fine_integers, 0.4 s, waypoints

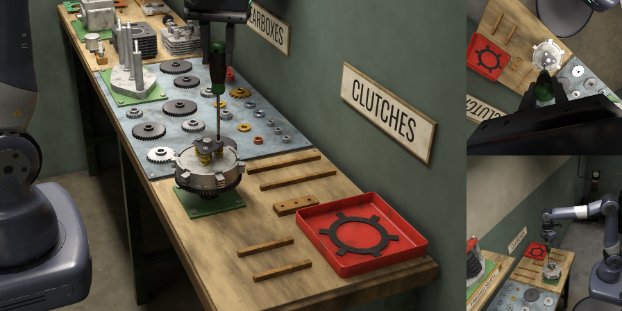R 463 95 306, -1 0 -100, -82 57 1, 31. Base. Camera 83 -880 715, 33 79 -51, 92 -39 0
46318,9483,30552,14543,-27734,-77,3100,0,0,0

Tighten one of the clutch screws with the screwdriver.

46576,9393,31065,23973,-20186,-39,2127,2,-3,0
